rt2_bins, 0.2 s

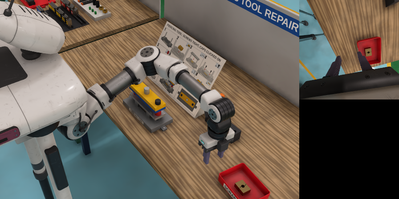R 603 -340 172, 0 0 -100, 99 -12 0, 50. Base. Camera -26 -871 1140, 42 62 -66, 82 -57 -1

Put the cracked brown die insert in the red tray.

1 128 128 128 128 128 128 139 128 128 128
